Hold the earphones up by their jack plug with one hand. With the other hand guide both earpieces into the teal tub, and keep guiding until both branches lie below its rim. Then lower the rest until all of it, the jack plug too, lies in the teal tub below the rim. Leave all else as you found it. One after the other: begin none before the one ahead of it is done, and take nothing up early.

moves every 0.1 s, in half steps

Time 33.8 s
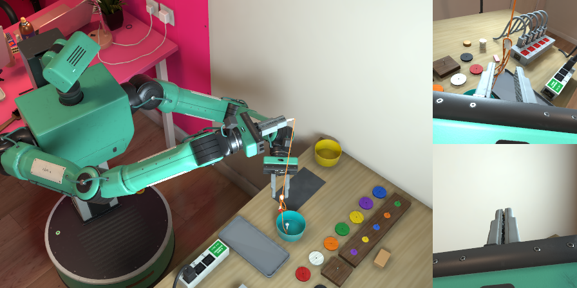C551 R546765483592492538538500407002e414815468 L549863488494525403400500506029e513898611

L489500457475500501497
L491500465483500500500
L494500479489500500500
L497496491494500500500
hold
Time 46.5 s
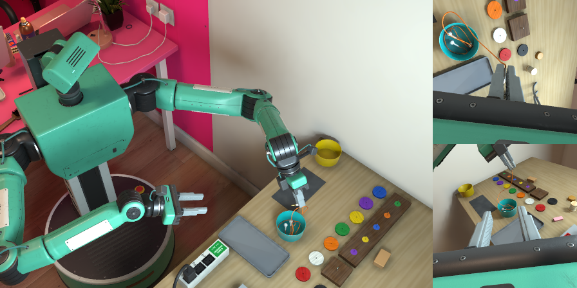C551 R491839467592531523524500403041e356840421 L562855475530590469531460414005e534846576

R496498501 L418548515509510497500
L432550546511510496500
L458554566513512495500
L488556577513512495500
L520558572514512497500
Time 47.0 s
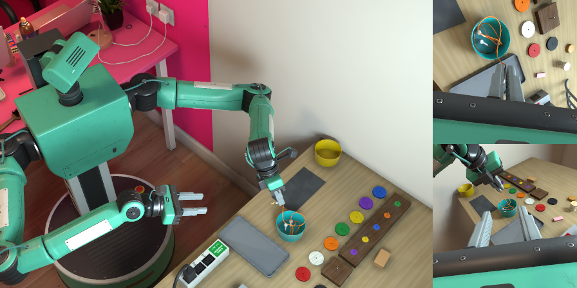C551 R491838467592531523524500403041e356840421 L550868487532591474521467408005e534852588

L546562556515512495500
L558564524515514495500
L560566491516514492500
L547570466514514493500e499514458
L525572452512512493500
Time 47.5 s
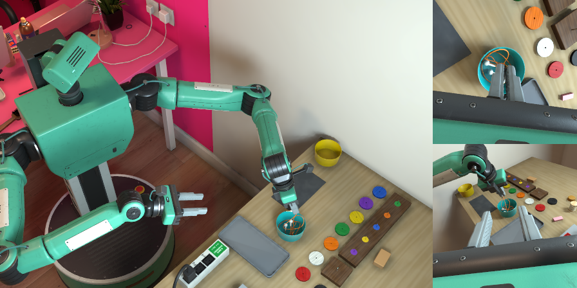C551 R491839467592531523524500403041e356840421 L565888489534593484507480402005e533855590

R496498501 L502566459509508495500
L485562476
L480554492
L484548504
L490538508
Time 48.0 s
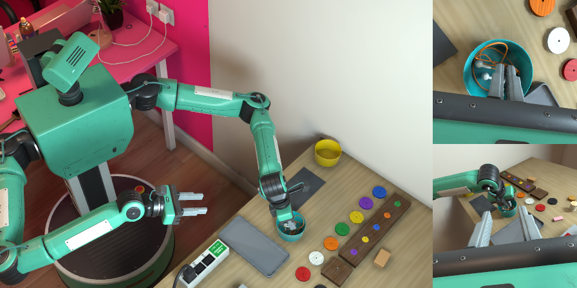C551 R491839467592531523524500403041e356840421 L563904485535593486505483402005e532861586

L493528509
L495518508
hold
hold
hold
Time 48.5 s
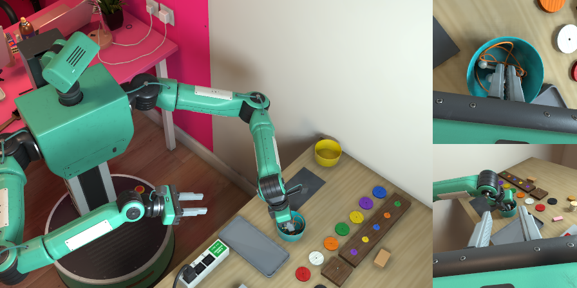C551 R491839467592531523524500403041e355840421 L562908487535593485505483402005e532862588

hold
hold
R499498503 L498498501
hold
hold
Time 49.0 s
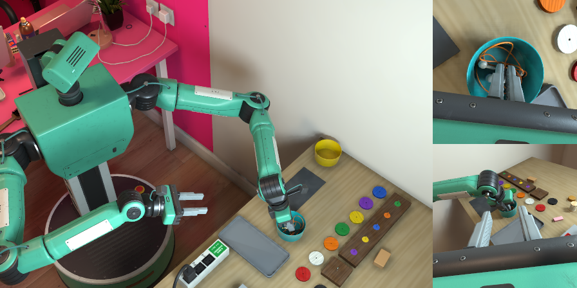C551 R491839467592531523524500403041e356840421 L562908487535593485505483402005e532862587

hold
L497478499
L497458499
L496434501
L491418505
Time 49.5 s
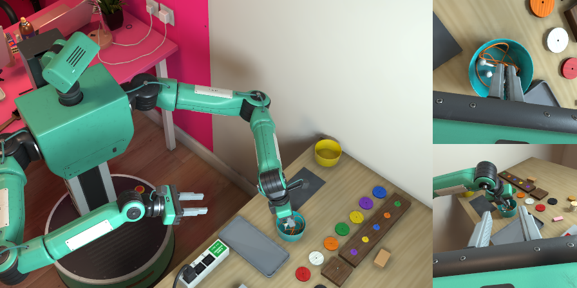C551 R491839467592531523524500403041e356840421 L562898487535593485505483402005e533860587

L484404508
L475400513
L466398517
L463396520
L461396521e504462499
